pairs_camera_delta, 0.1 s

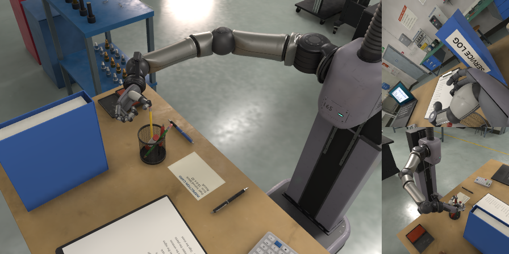R -142 -32 942, 58 59 -56, -80 55 -24, 26, tips 14 13 91, 13 66 91, 6 36 61, -8 34 54. Camera 844, 3 -70 -71

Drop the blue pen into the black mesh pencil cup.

position x=+23 y=-28 z=-14 rotation rx=+6.9 ry=-5.7 rz=+4.9 grip=+1 thumb thumb_x=+0 thumb_y=-1 thumb_z=+0 index index_x=+0 index_y=+0 index_z=+0 middle middle_x=+0 middle_y=+0 middle_z=+1 ring ring_x=+0 ring_y=+0 ring_z=+0
